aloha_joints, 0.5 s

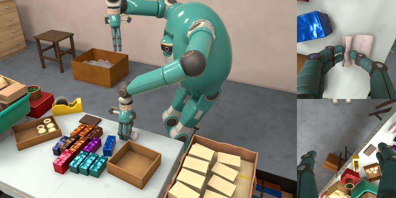R joints 111 25 -53 84 93 -112 -5, 436 59 1075, 0 0 -100, 0 100 0, 126, tips 0 -75 146, 12 74 147, -12 74 147. L joints 72 85 -81 100 -98 61 -87, 446 421 765, 3 7 -100, -56 -83 -8, 12, tips 0 15 146, 12 -14 146, -12 -14 147. Torso joints 446. Camera 553 1302 1524, -19 -82 -53, -97 22 1
[1.261, 1.475, -1.413, 1.754, -1.710, 1.073, -1.525, 0.10, 0.000, 0.015, 0.146, 0.012, -0.014, 0.146, -0.012, -0.014, 0.147, 1.934, 0.430, -0.921, 1.472, 1.622, -1.948, -0.093, 1.00, 0.000, -0.075, 0.146, 0.012, 0.074, 0.147, -0.012, 0.074, 0.147, 0.446]

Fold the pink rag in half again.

[1.297, 1.528, -1.378, 1.833, -1.644, 1.134, -1.519, 0.29, 0.000, 0.027, 0.146, 0.012, -0.026, 0.146, -0.012, -0.026, 0.147, 1.934, 0.430, -0.920, 1.473, 1.622, -1.948, -0.093, 1.00, 0.000, -0.075, 0.146, 0.012, 0.074, 0.147, -0.012, 0.074, 0.147, 0.446]
